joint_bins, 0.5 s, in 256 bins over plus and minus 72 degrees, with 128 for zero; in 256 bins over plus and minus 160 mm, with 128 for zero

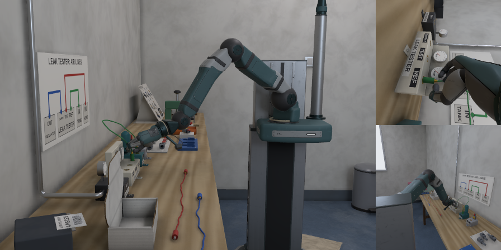R joints 61 47 100 -36 -52, 391 -624 83, -11 -77 -63, 91 -33 24, 11, tips 17 29 107, 17 66 107, 6 43 75. Torso joints 585. Base. Camera 1827 -282 414, -98 -8 -15, -8 100 0

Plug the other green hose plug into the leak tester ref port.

123 117 142 125 128 30 128 128 128 128 128 128 128 128 128 128 128 128 128
